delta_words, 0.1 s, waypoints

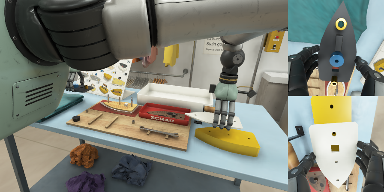R 311 307 592, 0 100 -2, -32 -2 -95, 98, tips 0 -59 145, 23 56 147, 0 57 147, -23 55 147. L -388 301 937, 1 100 -4, 32 4 95, 89, tips 0 56 145, 23 -47 146, 0 -51 146, -23 -52 147. Base. Camera 417, 1 35 94, 100 -3 0

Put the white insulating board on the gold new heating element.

R down 1 tipleft 1 close 15t500536498i500480500m500479500r500480500 L left 1 up 3 tipnear 1 close 15t500459495i500521498m500522499r500519499 B500499500
